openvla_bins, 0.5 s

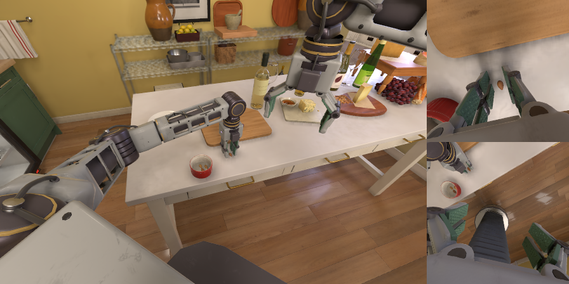R 194 -54 435, 0 74 68, 88 33 -36, 112. L 70 36 799, 0 73 68, 94 -24 25, 29. Camera 1490, 0 -73 -68

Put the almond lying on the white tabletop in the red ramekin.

128 128 128 128 128 128 255 129 129 129 128 128 128 66
